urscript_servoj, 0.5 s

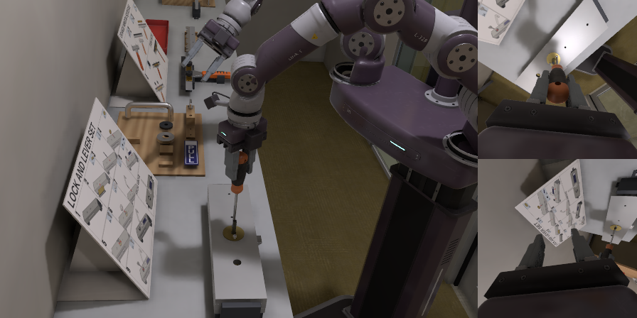R joints 47 21 7 127 94 42 165, 430 -371 339, 72 20 -66, -65 53 -55, 52. L joints -31 46 6 80 1 48 129, 475 -62 247, -2 -1 -100, -99 -15 2, 33. Torso joints 876. Base. Camera 971 681 879, -46 -69 -56, -86 50 8
servoj([0.8245, 0.3664, 0.1299, 2.2242, 1.6425, 0.7277, 2.8866]) # right
rq_move(115) # right
servoj([-0.5346, 0.8112, 0.1046, 1.3954, 0.0218, 0.8395, 2.2438]) # left
rq_move(166) # left
set_torso([0.876])
set_base([0.000, 0.000, 0.0000])

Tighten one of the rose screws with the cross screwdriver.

servoj([0.8241, 0.3668, 0.1295, 2.2235, 1.6418, 0.7274, 2.8880]) # right
servoj([-0.5430, 0.8230, 0.1026, 1.3814, 0.0078, 0.8517, 2.1730]) # left
rq_move(192) # left
set_base([0.000, 0.000, 0.0001])
